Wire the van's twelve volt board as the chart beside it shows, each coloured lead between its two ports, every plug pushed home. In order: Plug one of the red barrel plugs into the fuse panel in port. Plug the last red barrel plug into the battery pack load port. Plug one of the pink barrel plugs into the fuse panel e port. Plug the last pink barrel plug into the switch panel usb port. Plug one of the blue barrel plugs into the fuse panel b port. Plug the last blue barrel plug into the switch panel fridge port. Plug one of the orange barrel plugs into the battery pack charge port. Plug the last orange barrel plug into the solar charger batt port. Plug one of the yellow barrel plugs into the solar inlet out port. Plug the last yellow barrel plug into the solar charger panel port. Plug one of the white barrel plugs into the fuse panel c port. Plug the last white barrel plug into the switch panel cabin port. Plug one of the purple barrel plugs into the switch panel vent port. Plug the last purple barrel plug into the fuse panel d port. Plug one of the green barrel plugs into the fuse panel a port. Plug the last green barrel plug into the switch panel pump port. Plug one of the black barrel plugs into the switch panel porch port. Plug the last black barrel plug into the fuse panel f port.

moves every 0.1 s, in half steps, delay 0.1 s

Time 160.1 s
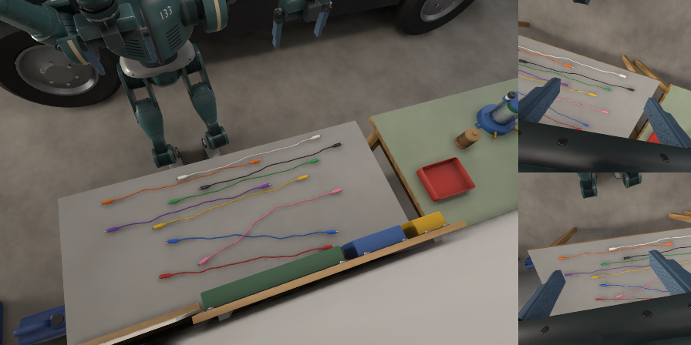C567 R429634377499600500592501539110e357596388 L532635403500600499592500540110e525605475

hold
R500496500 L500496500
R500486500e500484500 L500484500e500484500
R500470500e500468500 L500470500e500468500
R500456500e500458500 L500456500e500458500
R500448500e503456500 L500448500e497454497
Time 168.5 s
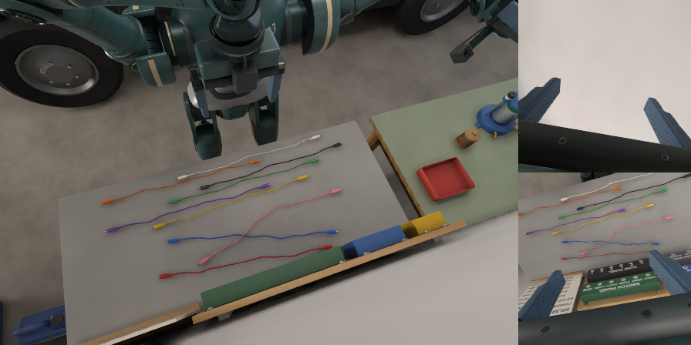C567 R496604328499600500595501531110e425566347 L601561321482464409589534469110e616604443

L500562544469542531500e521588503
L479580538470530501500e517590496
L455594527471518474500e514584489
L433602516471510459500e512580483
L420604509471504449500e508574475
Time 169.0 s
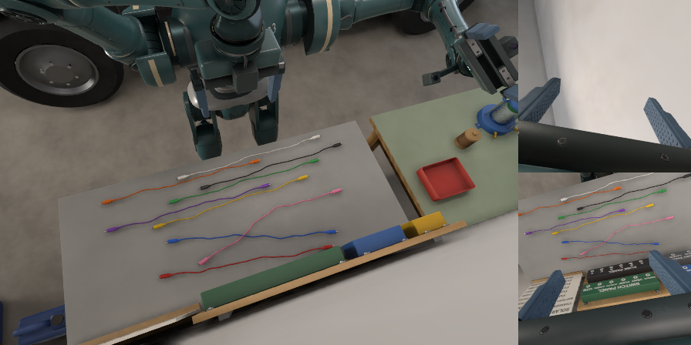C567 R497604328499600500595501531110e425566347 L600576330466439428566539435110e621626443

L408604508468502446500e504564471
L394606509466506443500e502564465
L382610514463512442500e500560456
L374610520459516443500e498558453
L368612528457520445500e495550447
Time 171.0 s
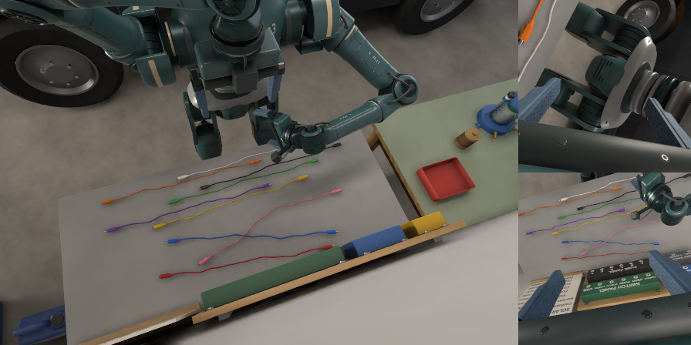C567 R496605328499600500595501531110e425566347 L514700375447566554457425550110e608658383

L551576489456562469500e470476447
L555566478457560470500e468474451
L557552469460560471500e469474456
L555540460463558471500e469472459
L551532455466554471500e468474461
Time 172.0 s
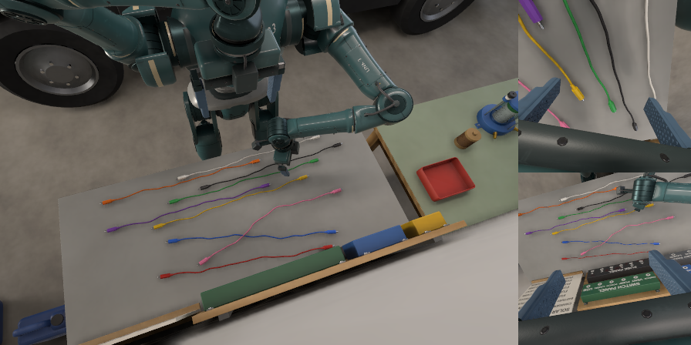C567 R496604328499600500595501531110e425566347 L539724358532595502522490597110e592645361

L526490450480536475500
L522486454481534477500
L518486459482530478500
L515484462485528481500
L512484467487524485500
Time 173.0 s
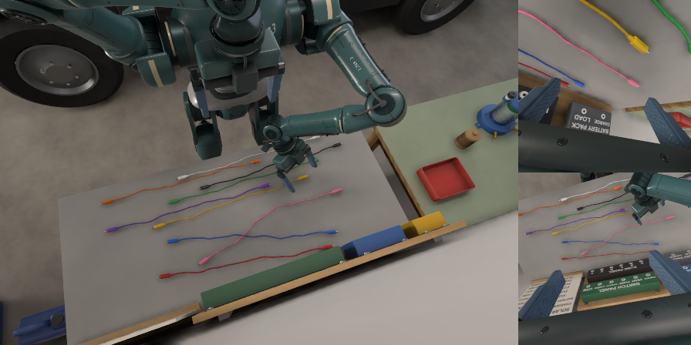C567 R496604328499600500595501531110e425566347 L548718339551574456565500576110e583636354

L502496493
L502498496499502498500
hold
hold
hold
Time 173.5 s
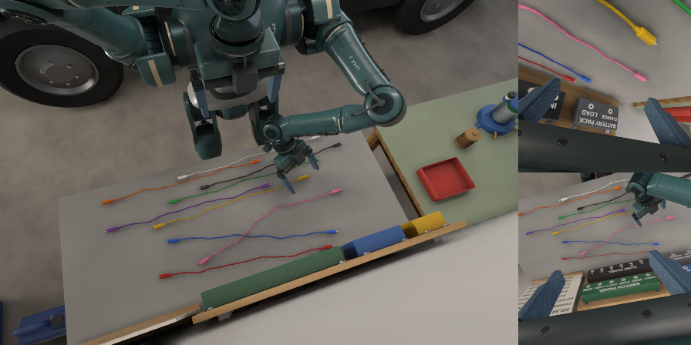C567 R496604328499600500595501531110e425566347 L548717337551571451570500572110e582635353

R495512494497504500460 L500502497500500500460
R490528485496512498460 L502502490500500500460
R482550471490520498460 L504502483500500500460
R473568460487526497460 L507502476500500500460
R468580454485532497460e461526481 L508504472500500500460
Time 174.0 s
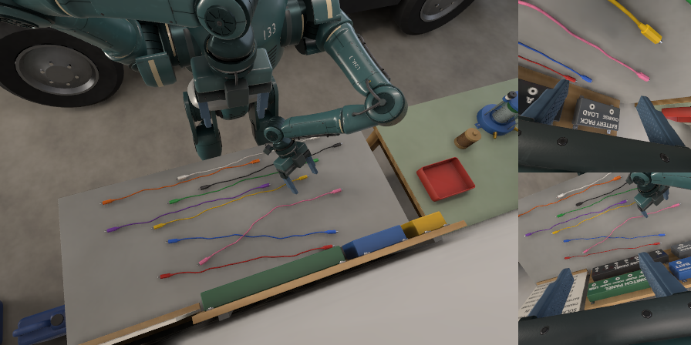C567 R494612324500600495598501521081e422567346 L549717334551571451570500572085e582634353

R468584451485534497460e462534469 L510504471500500500466
R467586450483534498461e469536469 L510504471
R465586451483534501500 L509504470
R465588451483534501500 L509504470
R465586451484534503500e488528473 L509502470
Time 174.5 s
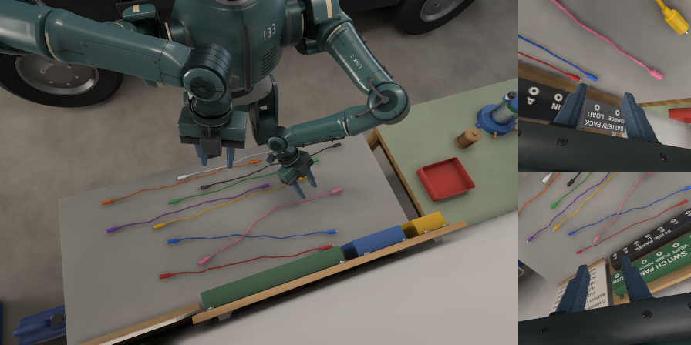C567 R485635311497598480599501490036e413574340 L552718326551571451570500572047e583633354

R465586451483534504500e496528470 L510504471
R464588450483536504500e503526472 L510504471
R462586451484536506500e504538463 L510504471
R463586452485534507500e502556452 L509502470
R462588451484534508500e504564448 L509504470
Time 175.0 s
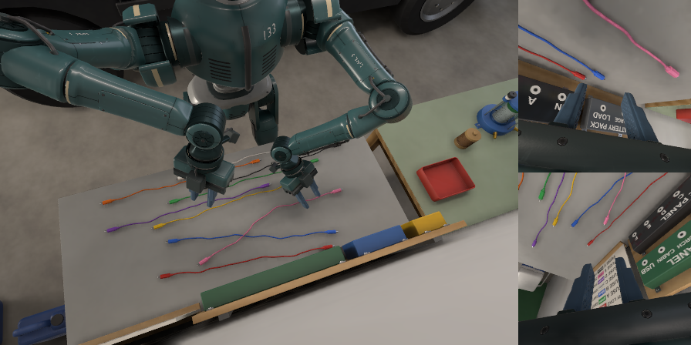C567 R476655300487594470593501462029e413582332 L554719320551570451570500572047e584632354

R462586451484534508500e509562454 L510504468498498501500
R462586454485534510500e512568454 L510504471
R462586454486534511500e513576456 L510504471
R461586452486534511500e517574460 L509504470
R460586455486534511500e517570468 L509504470
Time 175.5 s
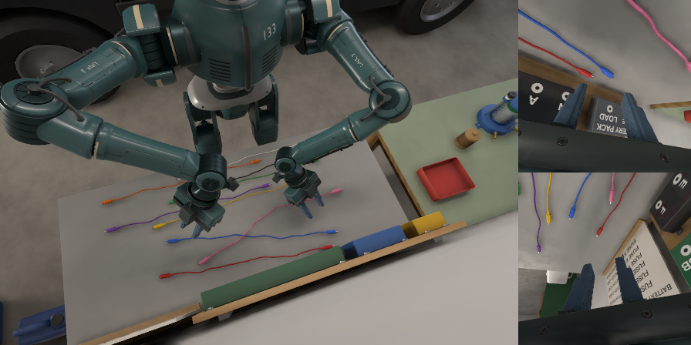C567 R465681286467587464574501433029e415600319 L557720311551570451569500572047e584632354

R460586455487536513500e524574470 L509504470
R462586456490534513500e528572474 L510504471
R462586456490534513500e531582477 L509502470
R462586456491534515500e534580482 L509504470
R462586456491534515500 L510506468
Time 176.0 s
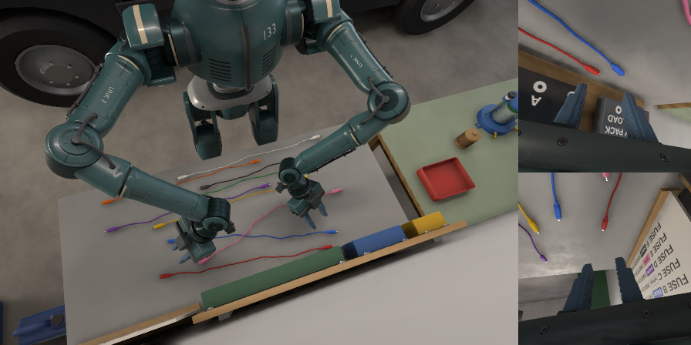C567 R456701276448580469552501415029e422620312 L559721304551570451569500572047e583632354

R464586460493530514500 L512508467
R465586464493524511500e539576497 L515520465
R469580471496518508500e527576504 L516532466
R476564481e515560506 L516534472
R485542489500502500500 L512528477
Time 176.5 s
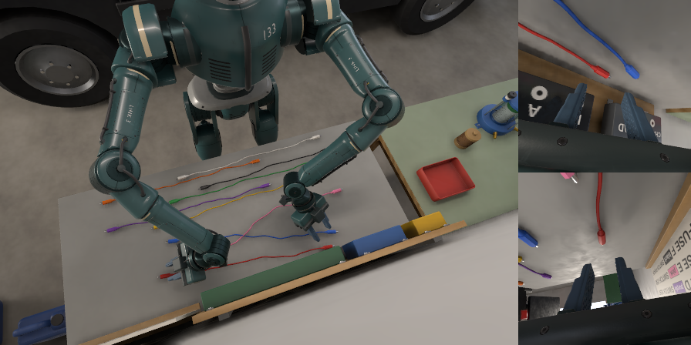C567 R445725265432571481528500404029e432640310 L563726294551570451569500572047e581636353

R495520494 L507516486
hold
hold
R500500500
R497502500500502500497
R493510501500506500500
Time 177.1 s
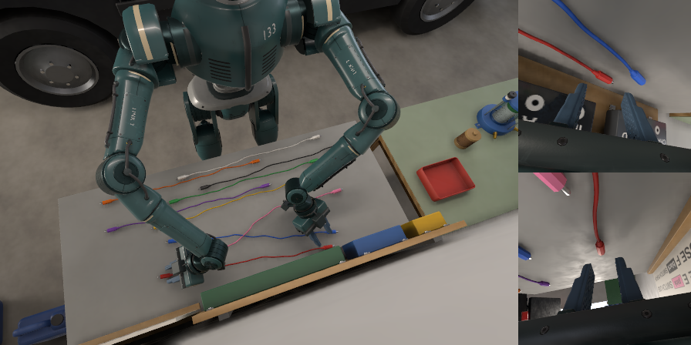C567 R444729264432571481528500404029e433645311 L564729292551570451569500572047e580639353

R487520500500510500500
R480530498500514500500
R477538498500512500500
R483534498500506500500
R489522499
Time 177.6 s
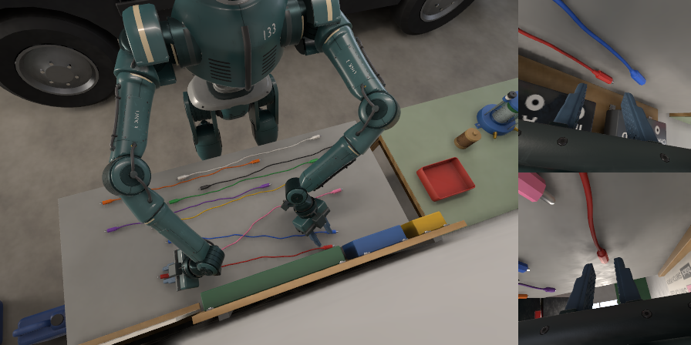C567 R440735264431571487519500402026e435650312 L564729292551570451569500572047e580639353

R496510498
hold
hold
R500502500500500500474
hold
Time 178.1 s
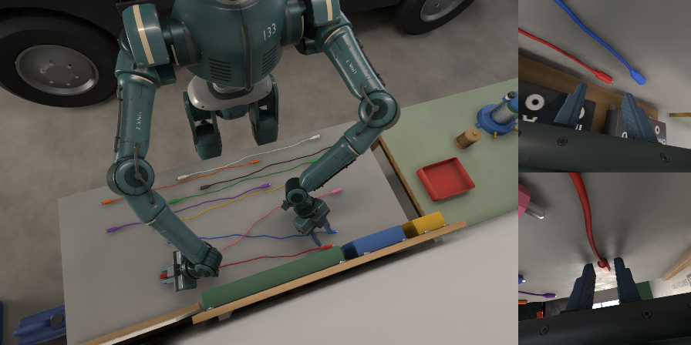C567 R439738264430571487518500402026e435652312 L564729292551570451569500572047e580639353

hold
hold
R500500503
R505494503
R514488504
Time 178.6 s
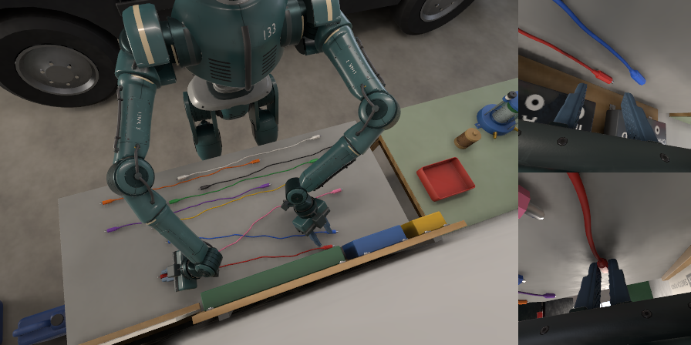C567 R439738264430571487518500402011e435652312 L564729292551570451569500572047e580639353

R519482505
R518484506
R511490504
R503496500
hold
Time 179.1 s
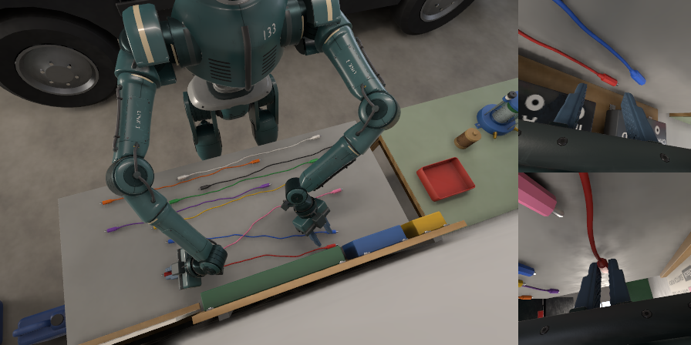C567 R442735265430571487518500402011e436650312 L564729292551570451569500572047e580639353

hold
hold
L513512494500498500500e508516506
L527526486500496500500e512534511
L539538478500494500500e506540511
L539540475500494500500
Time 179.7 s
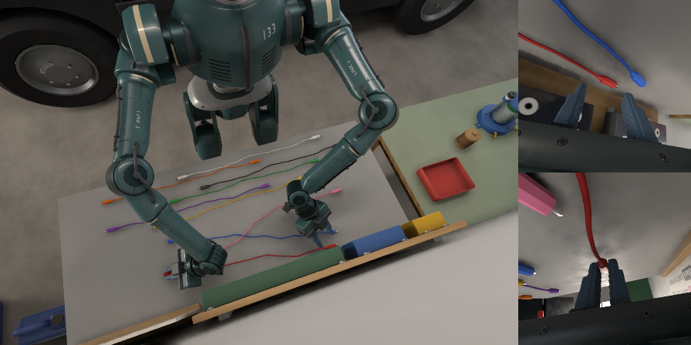C567 R442735265430571487518500402011e436650311 L566731291552570452568500573047e581642354

L532532479
L519524485
L508510491
L503506497498500501503
hold
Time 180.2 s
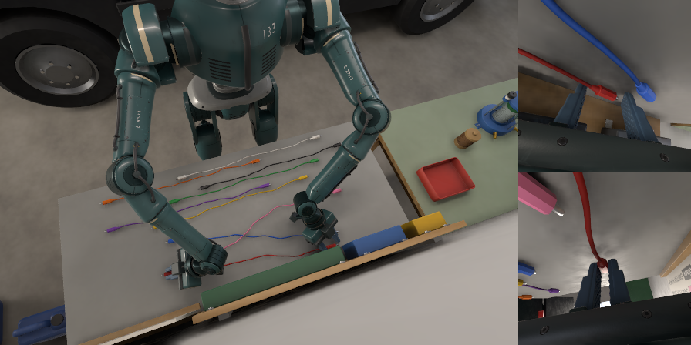C567 R442735265430571487518500402011e436650312 L574738286554570453566500575047e580648354

R502500499
hold
hold
L503506497503500500460
L503506497503500500460
L502506499502500499460
